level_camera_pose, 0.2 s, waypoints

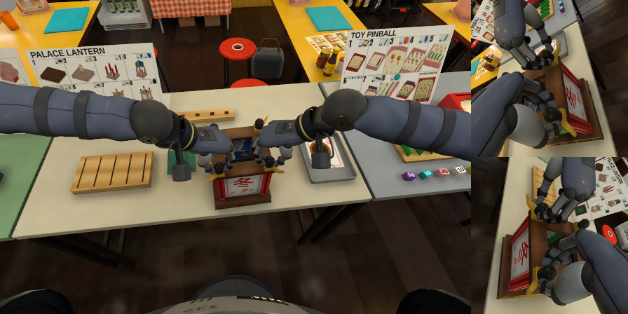R 87 478 309, 0 100 0, -94 0 33, 18, tips 14 31 124, 23 63 124, 6 64 125, -10 41 57, -21 40 52. L -43 479 291, -1 100 0, -91 -1 -41, 17, tips 16 -31 123, 23 -64 125, 6 -64 125, -10 -41 57, -21 -40 52. Base. Head 0 56. Camera 695, 0 83 56, 100 0 0
R522620327500600500406500533018t500500500i500500500m500500500r500500500l500500500 L489620323499600500409499459017t500500500i500500500m500500500r500500500l500500500 B500500500 E500500

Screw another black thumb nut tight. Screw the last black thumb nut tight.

R522619327500600500418500557003t502510497i499495499m500495498l500500499 L489620323500600500401500483003t501485495i499508498m500508497l500500499
